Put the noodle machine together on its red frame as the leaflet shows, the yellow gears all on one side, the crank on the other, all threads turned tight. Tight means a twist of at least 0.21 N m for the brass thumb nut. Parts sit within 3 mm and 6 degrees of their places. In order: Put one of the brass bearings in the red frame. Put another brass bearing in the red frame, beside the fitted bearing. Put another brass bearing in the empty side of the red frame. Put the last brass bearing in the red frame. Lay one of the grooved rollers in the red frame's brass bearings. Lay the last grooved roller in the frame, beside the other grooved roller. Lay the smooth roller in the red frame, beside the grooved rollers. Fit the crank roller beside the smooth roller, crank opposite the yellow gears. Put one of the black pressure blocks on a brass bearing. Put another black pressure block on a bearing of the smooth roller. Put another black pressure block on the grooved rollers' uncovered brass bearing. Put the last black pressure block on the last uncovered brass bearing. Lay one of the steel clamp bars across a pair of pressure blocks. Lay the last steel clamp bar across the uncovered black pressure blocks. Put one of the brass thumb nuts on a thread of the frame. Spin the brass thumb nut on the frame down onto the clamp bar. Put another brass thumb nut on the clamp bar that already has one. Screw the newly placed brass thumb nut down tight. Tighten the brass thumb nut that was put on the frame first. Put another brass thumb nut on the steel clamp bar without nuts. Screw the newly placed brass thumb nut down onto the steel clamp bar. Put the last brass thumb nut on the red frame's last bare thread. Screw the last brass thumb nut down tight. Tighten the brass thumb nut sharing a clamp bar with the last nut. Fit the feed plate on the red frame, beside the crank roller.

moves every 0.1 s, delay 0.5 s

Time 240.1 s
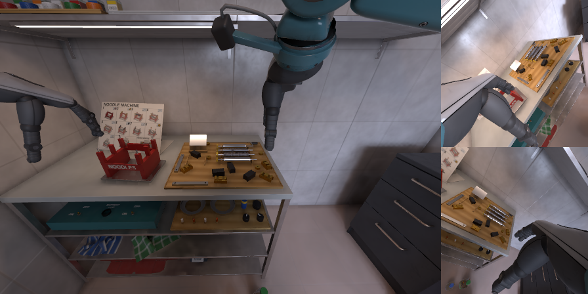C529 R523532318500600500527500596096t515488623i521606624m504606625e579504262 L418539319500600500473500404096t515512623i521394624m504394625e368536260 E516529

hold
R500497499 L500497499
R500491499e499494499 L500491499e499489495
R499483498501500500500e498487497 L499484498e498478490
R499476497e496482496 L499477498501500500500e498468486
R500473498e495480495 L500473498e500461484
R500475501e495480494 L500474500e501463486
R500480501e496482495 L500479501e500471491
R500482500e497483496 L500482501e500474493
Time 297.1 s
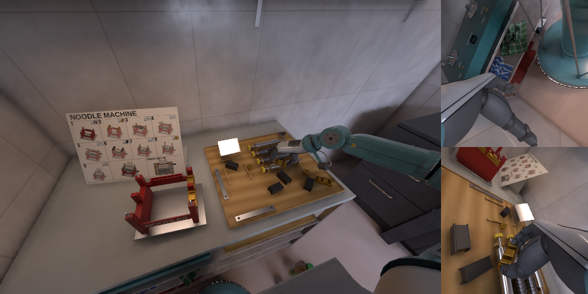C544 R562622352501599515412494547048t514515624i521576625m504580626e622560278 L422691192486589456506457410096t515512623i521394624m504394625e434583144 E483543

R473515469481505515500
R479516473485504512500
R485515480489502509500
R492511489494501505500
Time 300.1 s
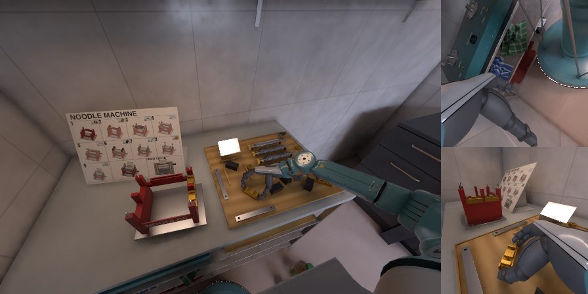C544 R530635325455576454423494564066t515506624i521587625m504588626e612582278 L422691192486589456506457410096t515512623i521394624m504394625e434583144 E483543

R497494500508477495500t500512500i500488500m500488500
R497496500509475495500t500503500i500499500m500499500
R497497499510475495500t501508499i500496499m500498499
R497498499511475496500t500502500i500497500m500497500
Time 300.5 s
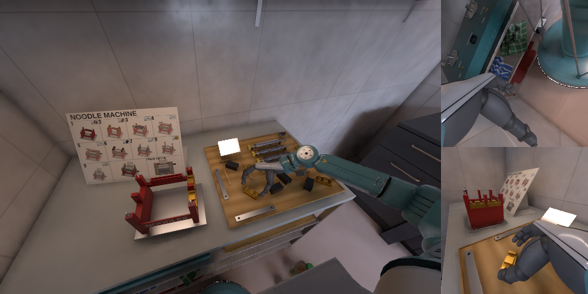C544 R530629325458578453420493560066t515506624i521587625m504588626e613579280 L422691192486589456506457410096t515512623i521394624m504394625e434583145 E483543

R498498499511474498500t500502500i500496500m500497500
R498498498511474499500t500508499i500492499m500495500
R498497498511475500500t500501500i500499500m501500500
R498497498511475501500t500497500i500502500m501500500
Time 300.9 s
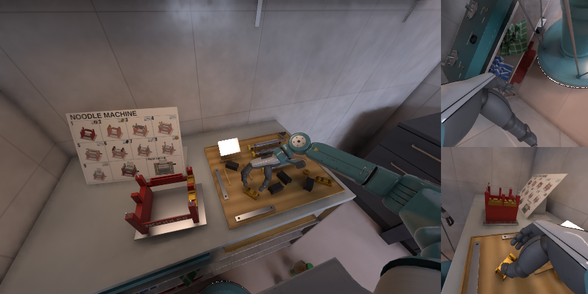C544 R530626325479586453405495531044t515518624i521576626m504577625e607580287 L422691192486589456506456410096t515512623i521394624m504394625e434583144 E483543

R499497498511474502500t500495501
R499497498511474503500
R499497497510475504500m499500500
R500497497510475505500
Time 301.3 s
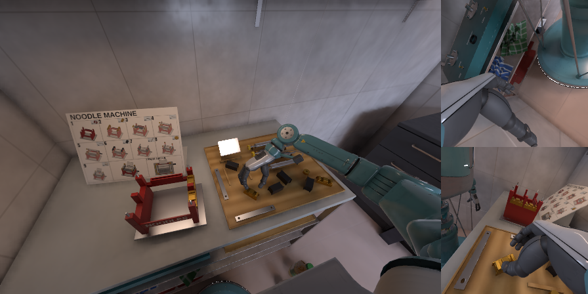C544 R530626325499593464400496493036t515522624i521572625m504574625e600581294 L422691192486589456506456410096t515512623i521394624m504394625e434583144 E483543

R500497498509476505500
R500497498507478505500
R500498498505483504500
R500498499503489503500
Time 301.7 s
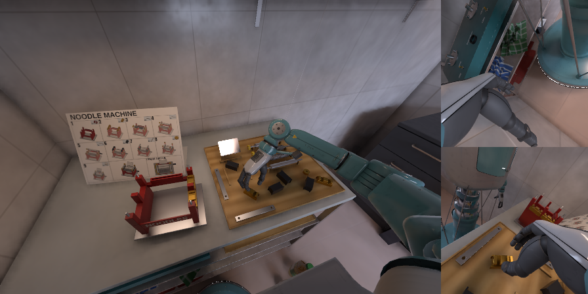C544 R529624325507598481411498455039t515520624i521573625m505574625e596580298 L422691192486589456506457410096t515512623i521394624m504394625e434583144 E483543

R500499500502494502500
hold
R500500500
hold
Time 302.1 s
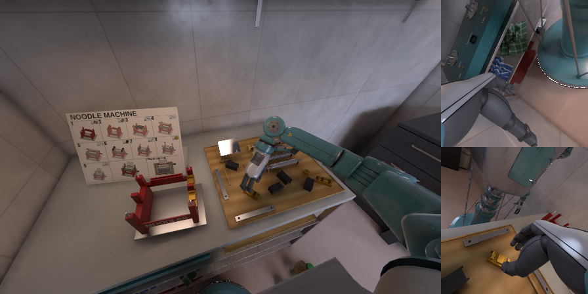C544 R529623324503600496432499427039t515520624i521574625m504574625e594580300 L422691192486589456506457410096t515512623i521394624m504394625e434583144 E483543

hold
R500504499
R501510499
R501518498
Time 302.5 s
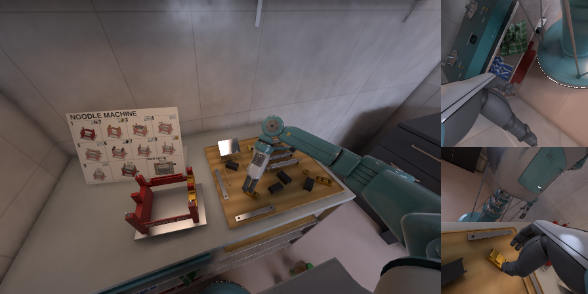C544 R529623324500600500440500420039t515520624i521574625m504574625e593580300 L422691192486589456506457410096t515512623i521394624m504394625e434583144 E483543

R501523498
R501524499
R501521500
R500515500
R500508500
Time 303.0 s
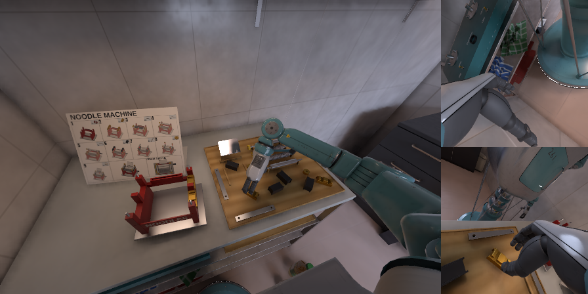C544 R529626324500600500440500420039t515520624i521574625m504574625e593580300 L422691192486589456506457410096t515512623i521394624m504394625e434583144 E483543

R500503500
hold
Rt500503500i500498500m500498500
Rt500509500i500492500m500492500
